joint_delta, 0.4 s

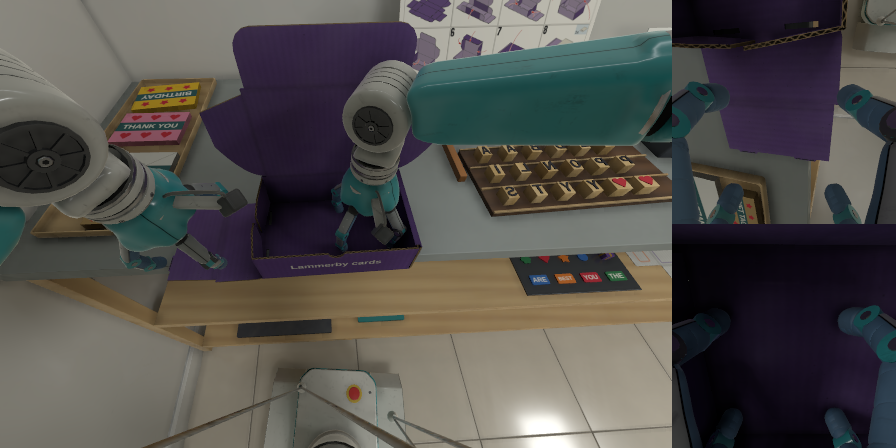R joints 52 11 -78 67 55 -72 17, 401 -34 815, 0 1 -100, 61 79 1, 94, tips 0 -54 123, 54 0 123, 0 54 123, -54 0 123. L joints -1 15 -31 122 2 -100 81, 323 197 892, 28 4 -96, -64 -73 -22, 93, tips 0 53 123, 54 0 123, 0 -53 123, -53 0 123. Torso joints 602. Base. Head 3 56. Camera 146 3 1184, 56 3 -82, 4 -100 0

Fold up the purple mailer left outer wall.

R495492495480498509493501t500500500i494500501m500500500r507500501 L396549456529403650552491t500495500i494500500m500505500r505500500 B500500500
